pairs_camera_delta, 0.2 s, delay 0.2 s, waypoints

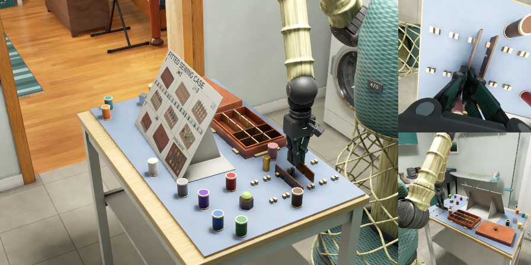R 295 76 1725, 2 86 51, -91 23 -35, 3. Base. Camera 1032, -3 -86 -51

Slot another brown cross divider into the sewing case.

position x=-34 y=-64 z=+45 rotation rx=+0.3 ry=+21.3 rz=+12.7 grip=-3 | base forward=+0 left=+0 turn_left=+0.0
